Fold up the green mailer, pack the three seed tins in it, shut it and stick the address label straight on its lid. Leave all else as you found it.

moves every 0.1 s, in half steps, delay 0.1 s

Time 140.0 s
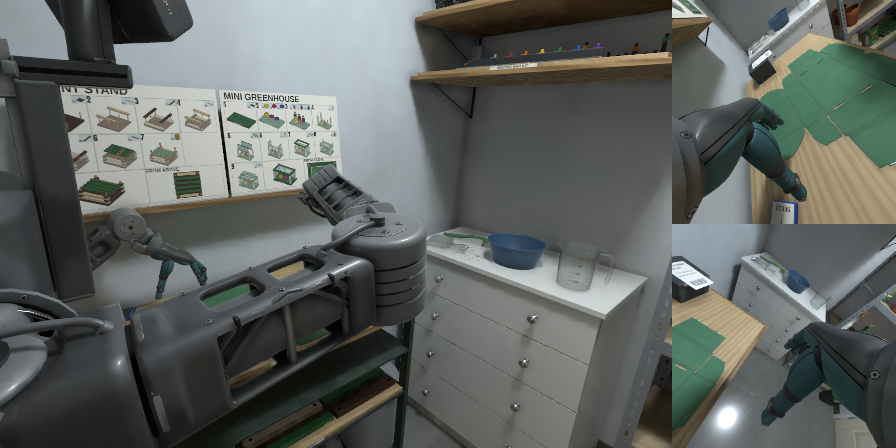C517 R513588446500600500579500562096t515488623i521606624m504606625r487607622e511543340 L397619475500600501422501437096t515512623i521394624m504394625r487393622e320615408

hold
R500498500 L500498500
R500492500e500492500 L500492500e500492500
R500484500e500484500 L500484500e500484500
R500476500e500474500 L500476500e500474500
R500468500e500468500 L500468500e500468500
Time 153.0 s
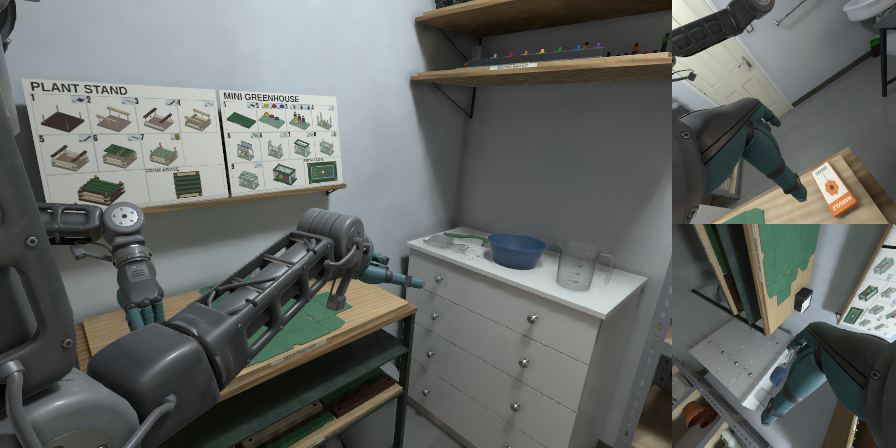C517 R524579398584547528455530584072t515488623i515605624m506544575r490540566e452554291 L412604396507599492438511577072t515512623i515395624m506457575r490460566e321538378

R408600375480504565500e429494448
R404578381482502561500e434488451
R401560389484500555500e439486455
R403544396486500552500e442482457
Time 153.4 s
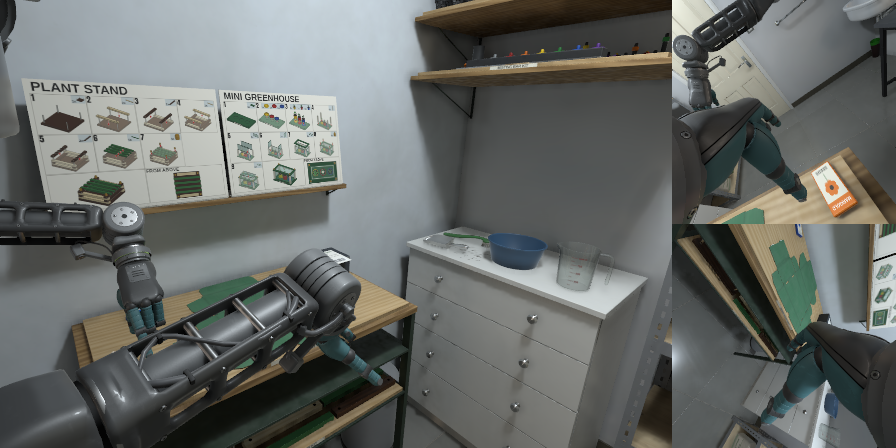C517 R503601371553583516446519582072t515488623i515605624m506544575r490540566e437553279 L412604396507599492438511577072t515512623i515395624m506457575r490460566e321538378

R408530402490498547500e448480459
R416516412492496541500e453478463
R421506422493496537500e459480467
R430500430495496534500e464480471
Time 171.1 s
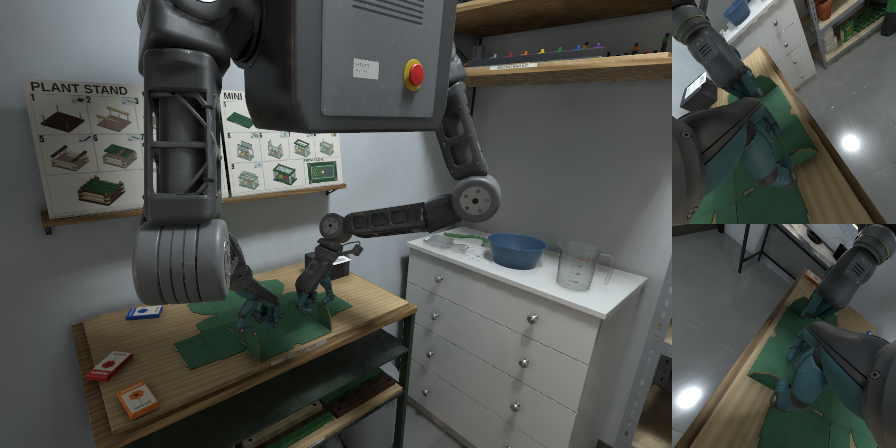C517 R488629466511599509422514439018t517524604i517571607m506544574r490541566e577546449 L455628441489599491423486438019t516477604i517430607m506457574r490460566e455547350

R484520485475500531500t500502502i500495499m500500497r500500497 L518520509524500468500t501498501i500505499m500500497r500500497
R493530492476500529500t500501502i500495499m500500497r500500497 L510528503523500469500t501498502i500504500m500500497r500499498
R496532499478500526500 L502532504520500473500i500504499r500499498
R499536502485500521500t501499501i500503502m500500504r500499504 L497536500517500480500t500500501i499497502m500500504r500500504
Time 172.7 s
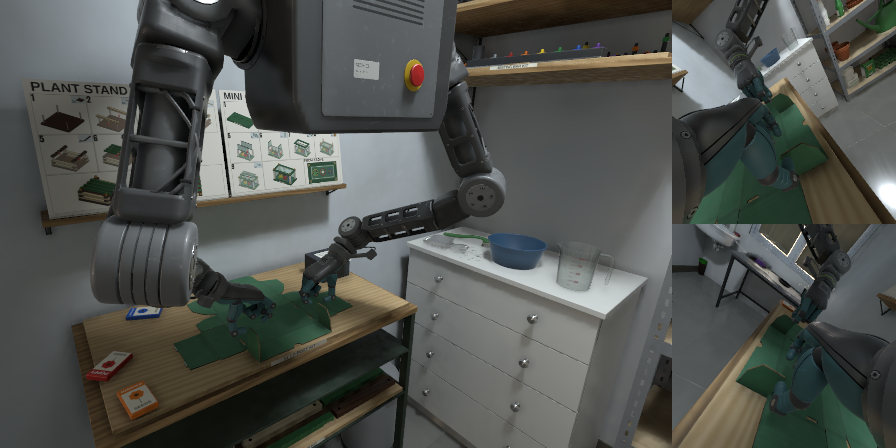C517 R488626472486598489423483439023t517520607i517573608m506543574r490540566e582544457 L450625441514598511423518439023t517480607i517428608m506456574r490459566e446545346

R482490599505500494500t500501500e463516553 L406492543495500506500e457516548
R473506600505500494500e452520559 L407508551496500505500t500499500
R467518598e442520562 L411520553496500505500
R465532591e434518558 L418532554498500503500
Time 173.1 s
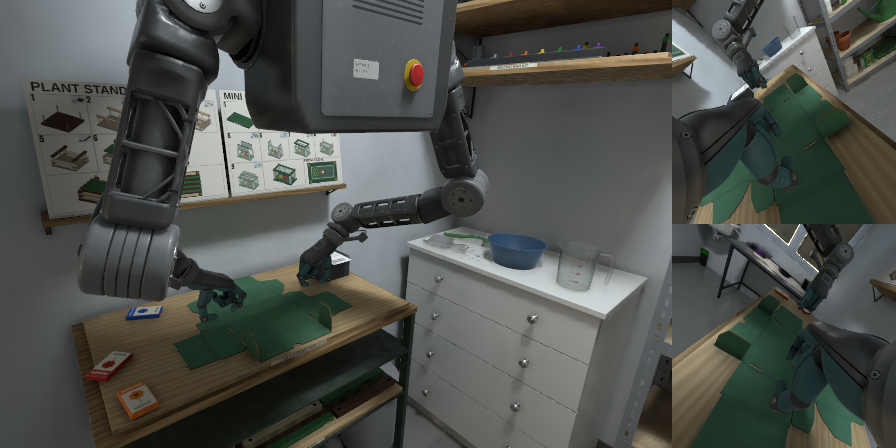C517 R484624493491599493422489438022t517521607i517573608m506544574r490540566e577547468 L430623450509599508422512438022t517479607i517428608m506456574r490459566e436548355

R465540584501500498500e430514555 L425540551
R469540569 L437542545499500502500
R475536554 L453538537
R485534534 L472534521
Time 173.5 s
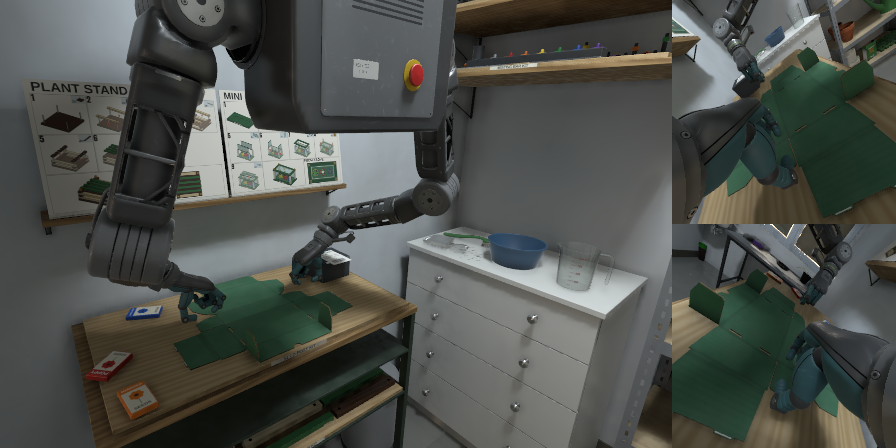C517 R477632510492599493422490438022t517521607i517573608m506544574r490540566e563550480 L415631461509599506422511438021t517479607i517428608m506456574r490459566e428551371

R491532516 L487530510
R498530503 L498530503
R498530499 L500530503
R497530500 L502530501
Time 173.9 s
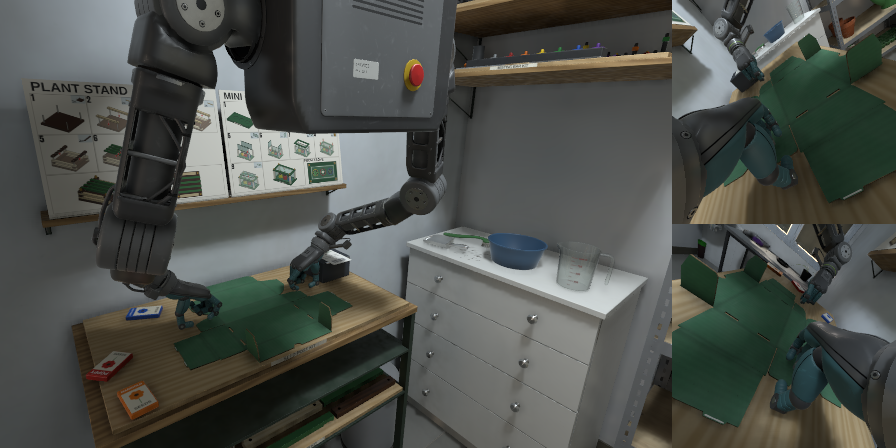C517 R476639513492599493422490438022t517521607i517573608m506544574r490540566e555550484 L413638463509599506422511438021t517479607i517428608m506456574r490459566e425551379

R497528498 L502528501
R492518491 L508518506
R484506488 L515506514
R480504483 L524504515
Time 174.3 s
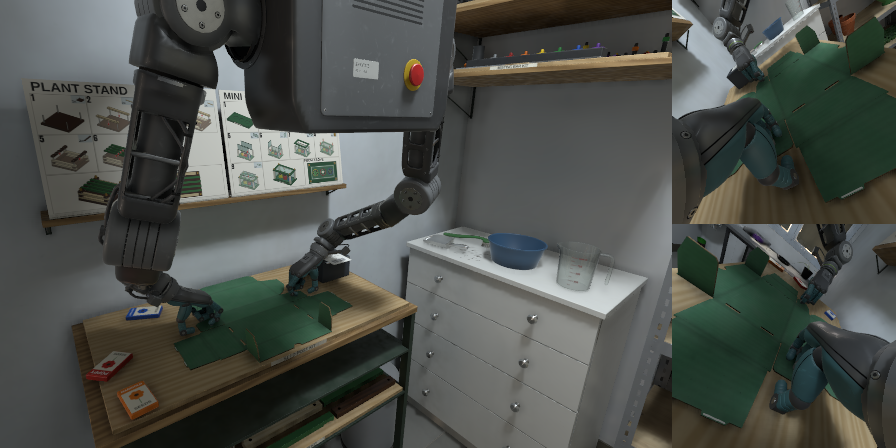C517 R474643513492600494422490438022t517521606i517573608m506543574r490540566e552551484 L413642464508599506422510438022t518479606i517428608m506456574r490459566e425551383

R481502481 L525504513t498499501
L518504509
Rt500502500
R496504489t499503500
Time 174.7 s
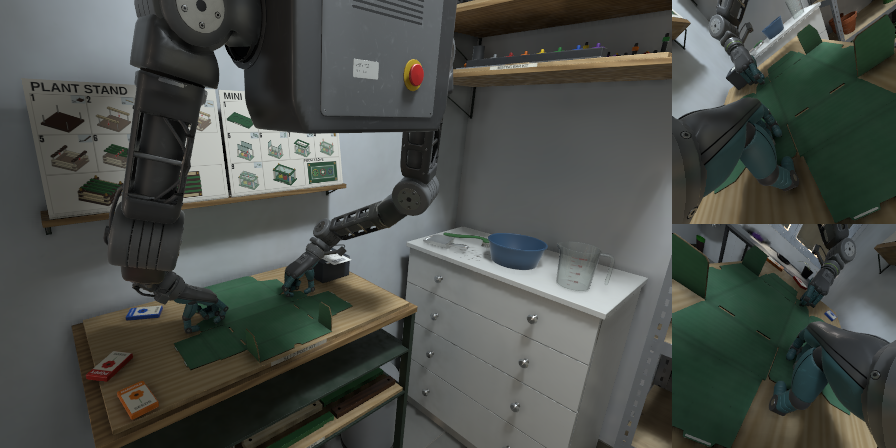C517 R472643511492600495422491438024t517519607i517573608m506544574r490540566e551551483 L415642466507600506422509438023t517481607i517428608m506456574r490459566e427551384

Rt499504499
L510504503t498496500
R496496492501500498500t499505499 L510498503499500502500
R496488492504500495500t500506499 L510490503496500505500t498495499
R496484492510498487500t500506499 L509484504489502512500
R492480491515498479500t500507498 L511480508484502518500
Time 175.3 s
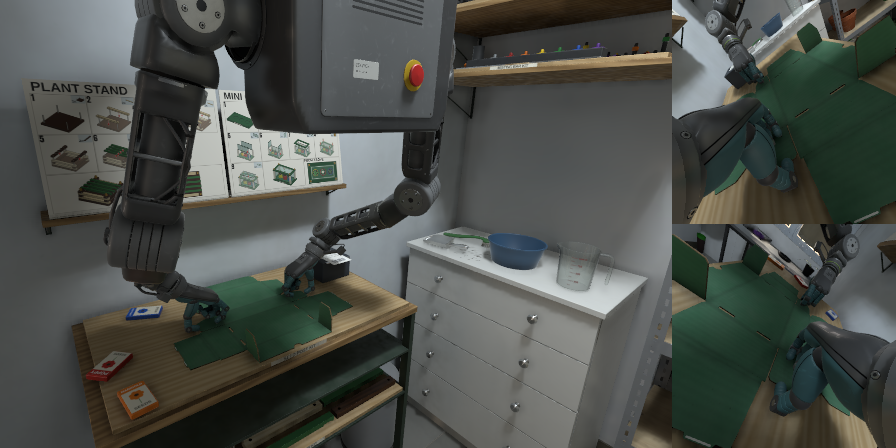C517 R472642511494600496421493438024t516519607i517573608m506544574r490540566e552551483 L416641466505600504422507438024t516482608i517428608m506456574r490459566e427551382

R487478488519500474500 L514478511482500524500t500493497
R484476485520500473500t500508497 L519478511480500527500
R479476482519500474500 L522476517478500526500t501492497
R474476478518500476500 L527474520479500525500t501492497
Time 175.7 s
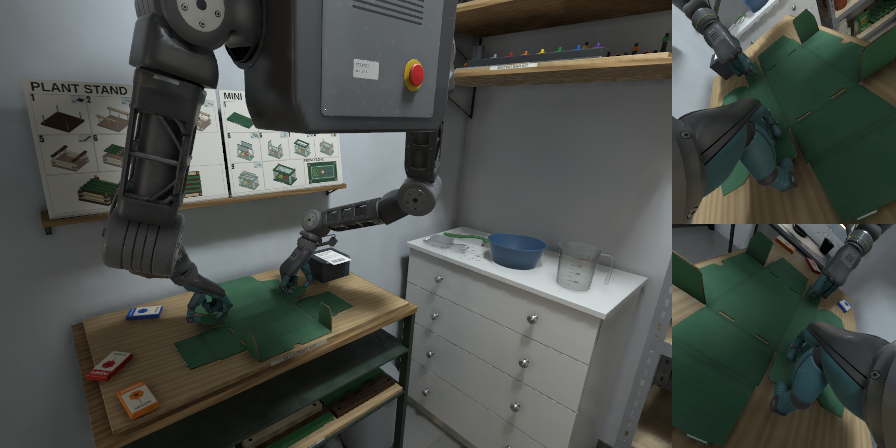C517 R471638510512599509423515438024t516519607i517573608m506544574r490540566e553551483 L416637467488599491423485439024t515481607i517428608m506456574r490459566e427551381

R470478473513500482500t500509497 L532476524487500518500
R467478471507500490500t500510497 L537480525494500508500t500491496
R467484468495500506500 L541484525505500494500
R465488467485500521500t499504499 L543488527515502479500t499496499i500501500
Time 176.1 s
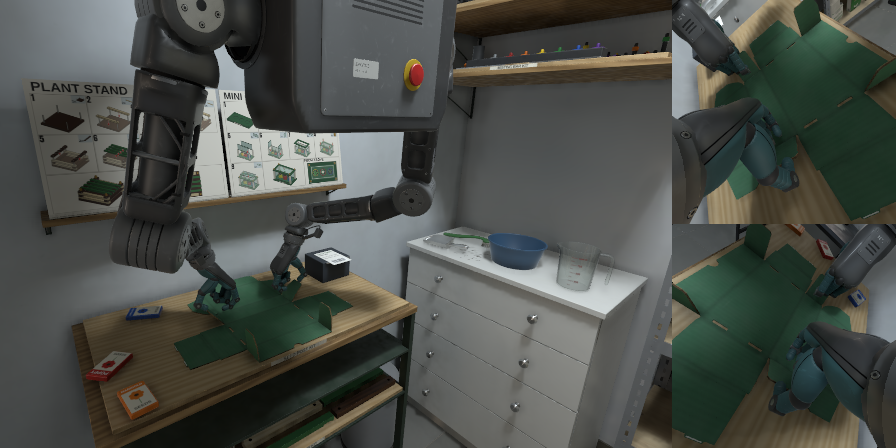C517 R467632507525595520426532441024t518519606i517573608m506544574r490540566e549551482 L420631470475595481426469441024t517481606i517428608m506456574r490459566e429552384

R471498469477500528500t498505500i500496499m500500499r500500499 L541500523521502471500t499497500i501504498m500500499r500500499e502502497
R474508471476500529500i500495499m500500498r500500498 L532508517521500468500t499498501i501506498m500500497r500500497e491500496
R479514477476500529500t499503501i501494499m500500497r500500497 L524514511521500468500t500498502i501506499e492500497
R486522482476500529500t500502501i501495499m500500497r500500497 L518520509523500469500t500498502i500505500m500500497r500500497
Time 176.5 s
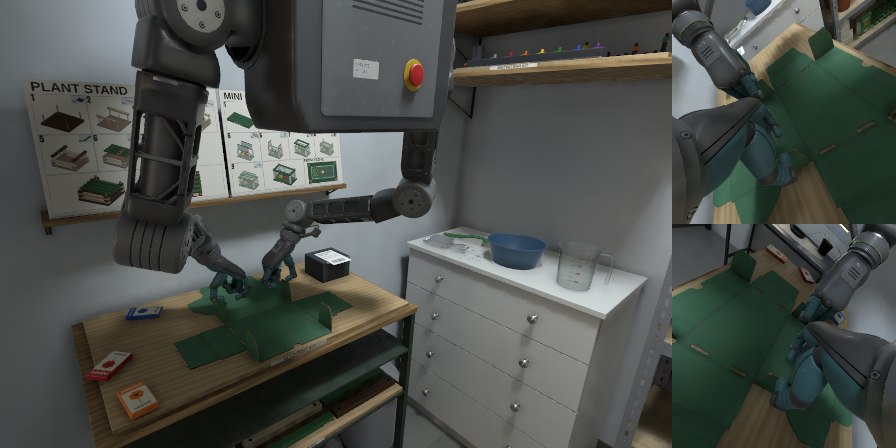C517 R459629501508599507422511439016t518525604i517570607m506544573r490540565e549552480 L428628477492599494422490439016t517475603i517431606m506456573r490459565e429552384

R494530491476500529500t500501502i501495499m500500497r500500497 L512530504523500469500t501499502i501504499m500500497r500500497
R495532496477500528500t500503500r500501498e488496513 L506534502521498471500t501496500i501504499e496496515
R497534500483500522500t500499501i499503502m500500504r500500504e482494517 L500536500517498480500t501501501i500497501m500500504r500500504e487494518
R500536503489500514500t500498502i499504502 L497536498512498487500t500503502i499495502e492496521
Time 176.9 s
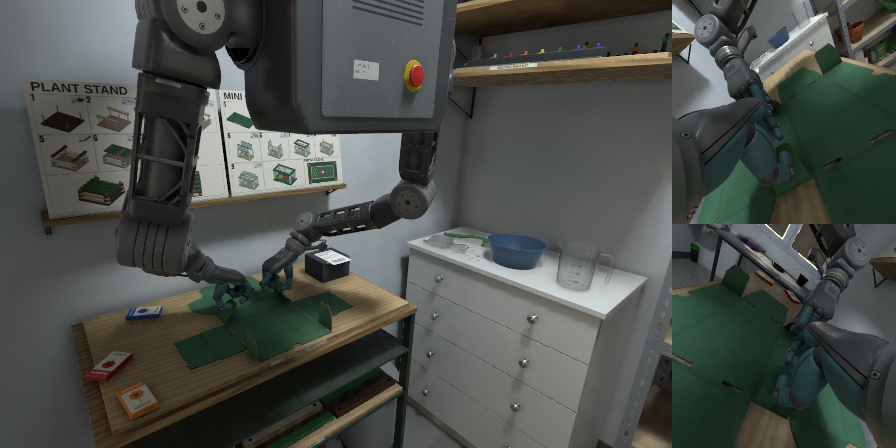C517 R456635498488599490423484439010t517528605i518564606m506544570r490541562e548552480 L432634479513599510422516439010t517472605i518437606m506456569r490459561e429552385

R501532498t500497502 L500532497
R502526501499500502500 L498528499t500503502r500500501
R503522500t500497502 L498522499t500504503
R503512500t500492501i500504499 L498512496t499509503i499497500
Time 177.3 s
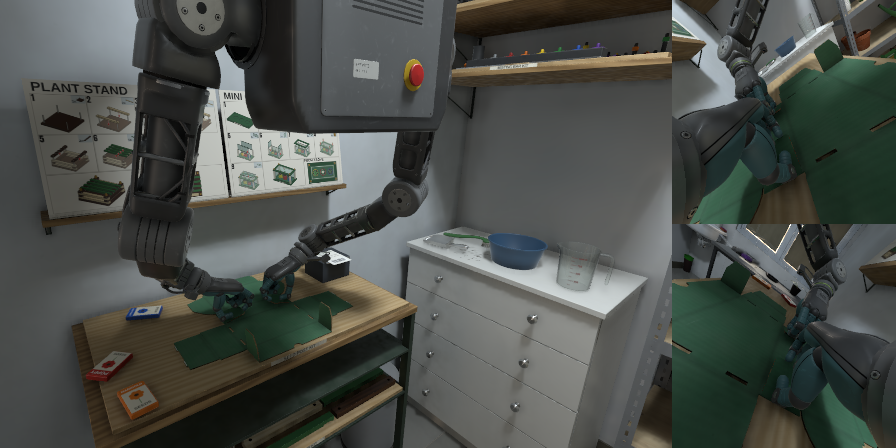C517 R456641498481597485424476440014t517527606i517569608m506544574r490540566e543552481 L432640479519597515424524440014t517472605i517431608m506456574r490459566e428551390

R506488499501500498500t499490503 L498488493499502502500t498511504i499496500
R510458503502500497500t498487504i499505500 L496460489496502502500t498515504i499495500
R524432508504500495500t498487501i499506500 L490434480495500504500t498514501i499494499
R538424513505500494500t499496499 L479424467496500505500t499504499i499495500
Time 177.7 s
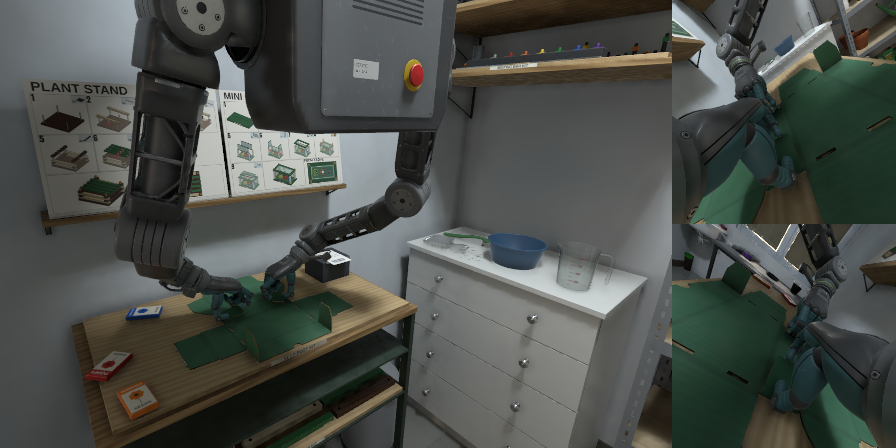C517 R457638498482597486423477440024t517519608i517573607m506544574r490540566e547552481 L431637478518597514423523440024t516482608i517428608m506456574r490460566e427551386

R563440512505498494500t500501499 L474440441495500506500t500498498
R584464510506500492500 L471464419492500507500i500499500
R601492508506500492500t500502499 L471492404492500507500
R604512507506500492500 L469512400495500506500t500499500
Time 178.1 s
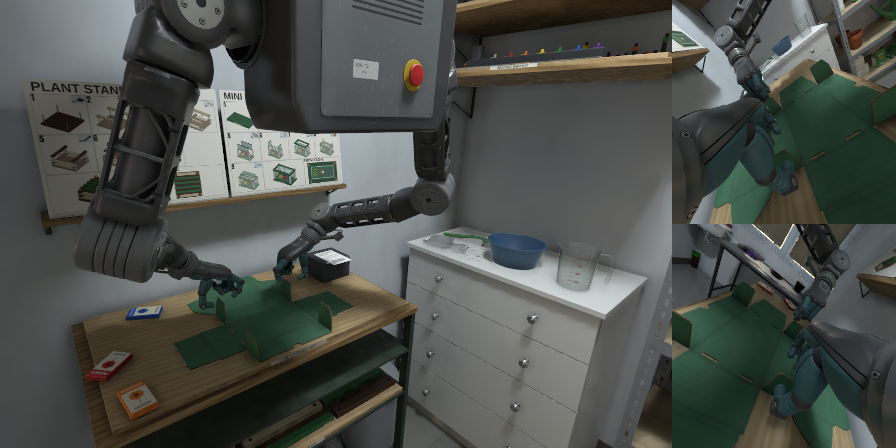C517 R469625501487599490423484439030t516516607i516577607m506544574r490540566e564550481 L426624466513599510423516439029t516484607i516423608m506456574r490460566e423549370

R603524509505500494500 L468524402495500506500
R600530509504500495500 L469530405496500505500
R587542510 L472540417
R568552508 L476550432
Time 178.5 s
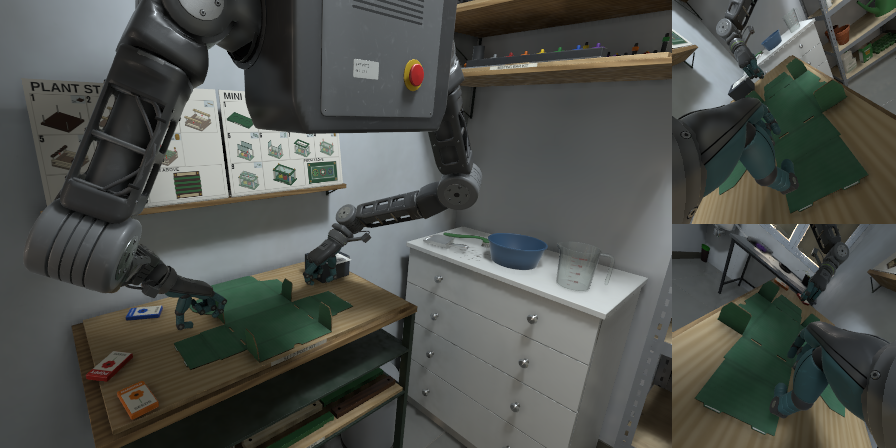C517 R492629503492599494422490438029t516517607i516577607m506544574r490540566e578545479 L419628446508599507422511438028t516483607i516423607m506456574r490460566e422544355

R547550507 L481550456
R530542503 L489544472
R513536502 L497536488
R501532498 L501530498
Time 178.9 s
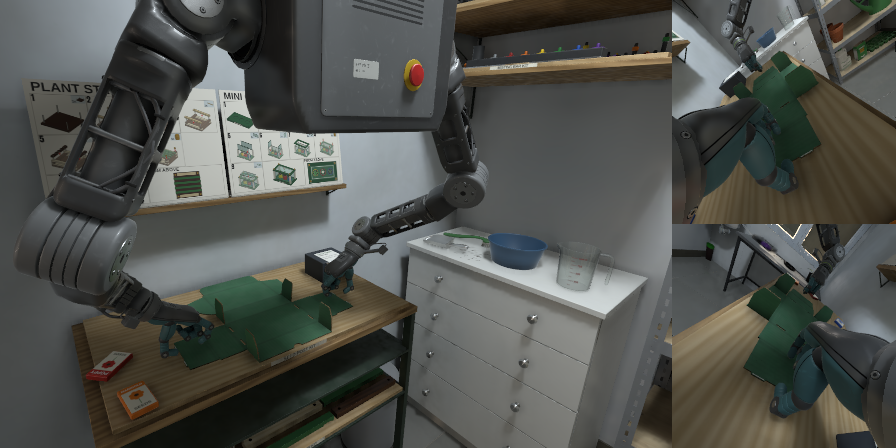C517 R503639504492599494422490438029t516517607i516577607m506544574r490540566e580544478 L415638435508599507422511438028t516483607i516423607m506456574r490460566e422544353

R490518493 L508518509
R484506488500500500500 L516506512
R480504483 L524504515
R480502483 L525504516
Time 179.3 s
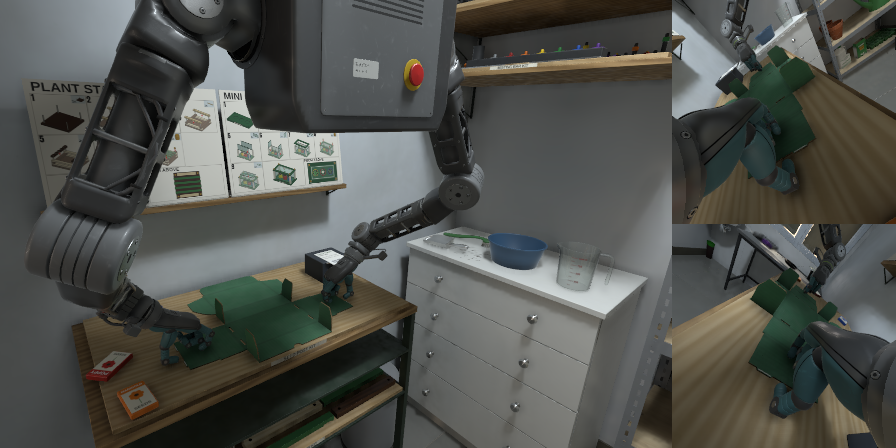C517 R502643503492600495422491438029t516516607i516577607m506544574r490540566e578545478 L416642435507600507422510438029t517484607i516423607m506456574r490460566e423545355

R486502485 L517504510
Lt499498499
Rt500503499 L514504505
R493504490496500502500
Rt499504499 Lt498496499
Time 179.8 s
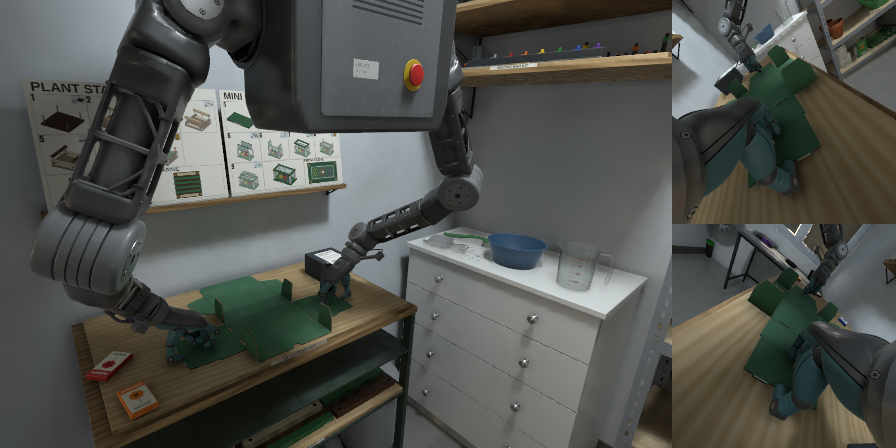C517 R500643502493600495422491438031t516515607i516577607m506544574r490540566e577546477 L417642437507600506422509438031t517485607i516423607m506456574r490460566e424545355

hold
R494504488500498500500t499505499 L512504504500502497500t498495498
R493500490507498490500 L512500504492502507500
R493496490513500480500t499505498 L514496505484502518500
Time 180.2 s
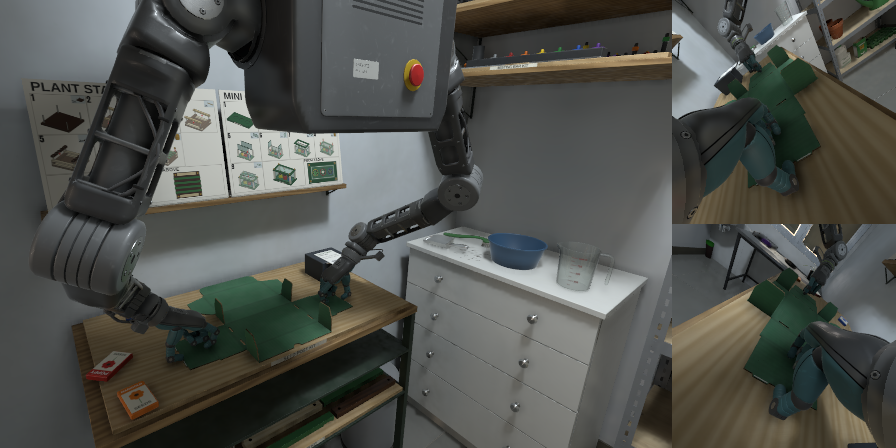C517 R500643502493600495422491438031t516515607i516577607m506544574r490540566e577546478 L417642437507600506422509438030t516485607i516423607m506456574r490460566e424545356

R491492488518500476500t499506498e502500494 L514492508479500525500t499495498
R488488489519500474500t499503499i500499500 L514488511481500526500
R487484488514500481500t500505499i501496499m500500499r500500499 L514484511487500518500t499497499i500502500
R487480488t500508499i501493499m500500497r500500497 L516480512494500508500t499495499i500504500m500500498r500500498
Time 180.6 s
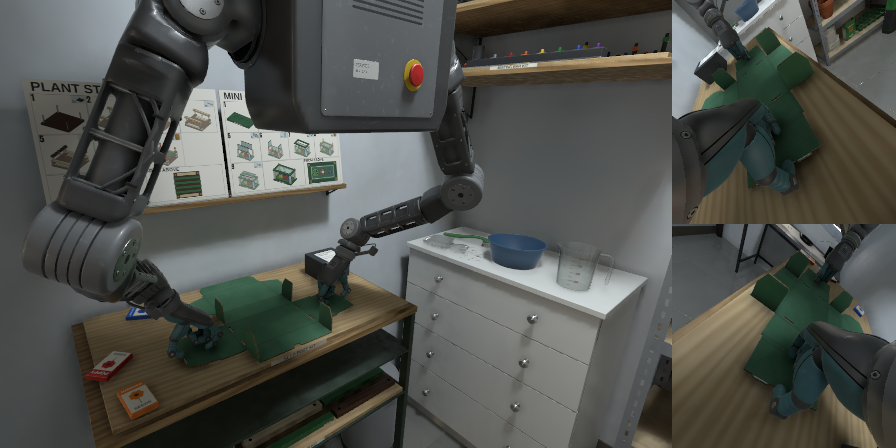C517 R500642502510599507422512438031t516515608i516577607m506544574r490540566e578545477 L418641437490599492422488439030t516485608i516423607m506456574r490460566e423545354

R485474486499500502500t500510497i501493498 L518476513501500498500t500492498i501506499m500500497r500500497
R484472485494500508500t500504497i499503501m500500501r500500501 L519472514506500492500t500497498i500498501m500500501r500500501
R479470482492500511500 L522470517508500489500t499496497r500500502
R477472478490500513500t499505496 L529470519510500487500t498495497
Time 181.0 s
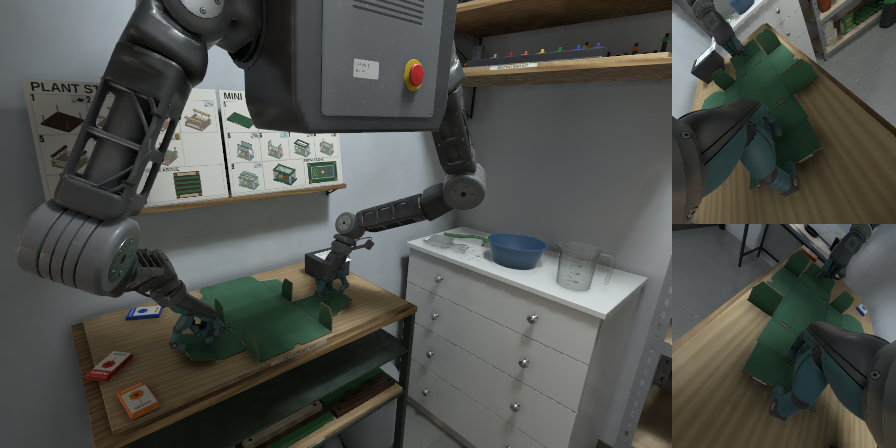C517 R499637501511599509423514438029t517513609i517571606m506544572r490540564e579544477 L419636438489599491422486439030t517487609i517427607m506456572r490460564e423544353

R473474473489500514500t498507496 L532474521510500487500t498493496
R470478470488500513500t498507496 L535478523511500486500t497492496
R467486468488500513500t498508496 L538486526511500486500t497492496
R467494468488500513500t497506497 L539494524511500486500t496493496
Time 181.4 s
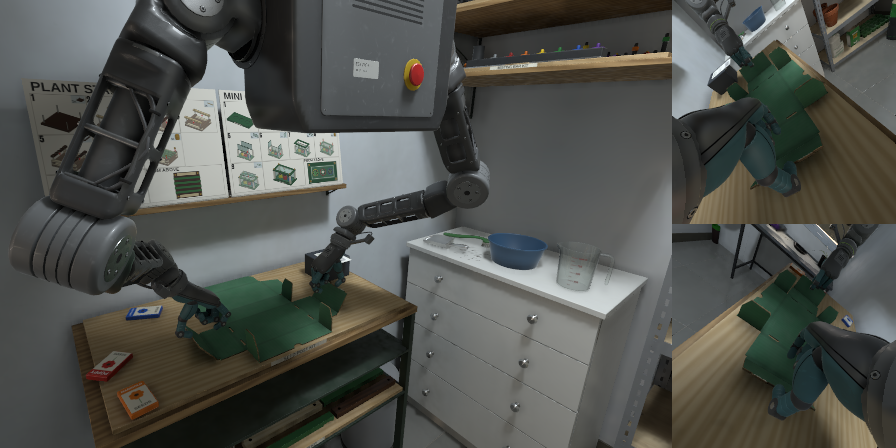C517 R495630498503600503422504438030t517515607i516577607m506544574r490540566e581544476 L423629441496600498422496438031t518486607i516423608m506456574r490460566e423543351

R471504471489500512500 L538504523511500486500
R472506477490500510500t498499500 L533508522508500486500t497500499e521514515
R473510480494500508500t499497501 L526510522t498503501
R478512483t499495501 L521512518502502497500t499505501
